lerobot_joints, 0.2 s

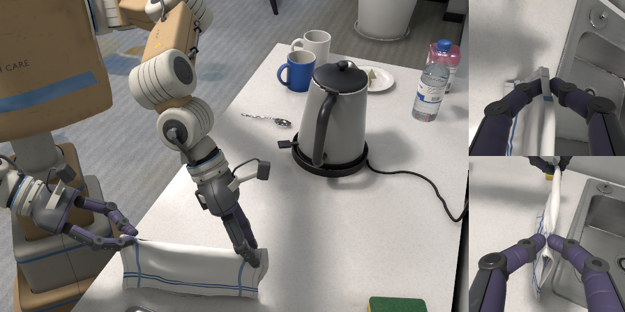R joints 106 -3 -122 72 -3 0 -158, 539 154 1075, 40 78 -47, 90 -42 7, 0, tips 0 -9 147, 0 7 148. L joints 113 15 -123 54 -65 1 -69, 642 332 1061, 51 25 -82, 83 -39 40, 0, tips 0 9 147, 0 -7 147. Torso joints 522. Camera 1088 138 1690, -71 26 -65, 36 93 -2
{"right_j1.pos": 105.5, "right_j2.pos": -2.5, "right_j3.pos": -122.1, "right_j4.pos": 72.1, "right_j5.pos": -3.4, "right_j6.pos": 0.0, "right_j7.pos": -157.6, "right_grip.pos": 0, "right_thumb_x.pos": 0.0, "right_thumb_y.pos": -8.9, "right_thumb_z.pos": 147.4, "right_index_x.pos": 0.0, "right_index_y.pos": 7.3, "right_index_z.pos": 148.0, "left_j1.pos": 112.6, "left_j2.pos": 15.4, "left_j3.pos": -122.8, "left_j4.pos": 54.2, "left_j5.pos": -64.8, "left_j6.pos": 1.0, "left_j7.pos": -69.3, "left_grip.pos": 0, "left_thumb_x.pos": 0.0, "left_thumb_y.pos": 9.4, "left_thumb_z.pos": 147.3, "left_index_x.pos": 0.0, "left_index_y.pos": -6.5, "left_index_z.pos": 147.5, "t1.pos": 521.6}

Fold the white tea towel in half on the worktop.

{"right_j1.pos": 105.4, "right_j2.pos": -2.5, "right_j3.pos": -122.2, "right_j4.pos": 71.9, "right_j5.pos": -3.3, "right_j6.pos": 0.2, "right_j7.pos": -157.8, "right_grip.pos": 0, "right_thumb_x.pos": 0.0, "right_thumb_y.pos": 6.3, "right_thumb_z.pos": 140.3, "right_index_x.pos": 0.0, "right_index_y.pos": -13.0, "right_index_z.pos": 137.8, "left_j1.pos": 111.8, "left_j2.pos": 14.6, "left_j3.pos": -123.2, "left_j4.pos": 52.4, "left_j5.pos": -64.1, "left_j6.pos": 1.2, "left_j7.pos": -69.8, "left_grip.pos": 0, "left_thumb_x.pos": 0.0, "left_thumb_y.pos": -5.6, "left_thumb_z.pos": 140.2, "left_index_x.pos": 0.0, "left_index_y.pos": 12.9, "left_index_z.pos": 137.3, "t1.pos": 521.6}
